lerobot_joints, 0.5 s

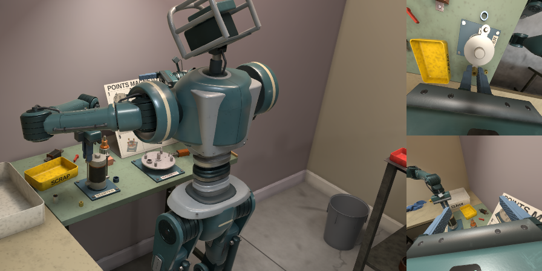R joints 27 11 2 94 90 -79 119, 527 -99 1145, 27 96 -7, 96 -27 6, 110. L joints 72 58 -90 117 -105 81 -28, 388 238 970, 0 0 -100, -100 -4 0, 12. Torso joints 509. Base. Camera -1000 974 1891, 65 -61 -46, -64 -76 11
{"right_j1.pos": 26.6, "right_j2.pos": 11.3, "right_j3.pos": 1.7, "right_j4.pos": 94.4, "right_j5.pos": 89.6, "right_j6.pos": -79.5, "right_j7.pos": 119.5, "right_grip.pos": 100, "left_j1.pos": 72.3, "left_j2.pos": 58.5, "left_j3.pos": -89.6, "left_j4.pos": 116.8, "left_j5.pos": -105.2, "left_j6.pos": 81.0, "left_j7.pos": -28.1, "left_grip.pos": 11, "t1.pos": 508.6, "forward.pos": 0.0, "left.pos": 0.0, "turn_left.pos": 0.0}

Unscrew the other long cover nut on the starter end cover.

{"right_j1.pos": 26.7, "right_j2.pos": 11.3, "right_j3.pos": 1.7, "right_j4.pos": 94.4, "right_j5.pos": 89.5, "right_j6.pos": -79.5, "right_j7.pos": 119.6, "right_grip.pos": 100, "left_j1.pos": 69.4, "left_j2.pos": 58.5, "left_j3.pos": -85.9, "left_j4.pos": 116.8, "left_j5.pos": -105.8, "left_j6.pos": 82.6, "left_j7.pos": 35.2, "left_grip.pos": 0, "t1.pos": 507.9, "forward.pos": -0.1, "left.pos": 0.0, "turn_left.pos": 0.0}
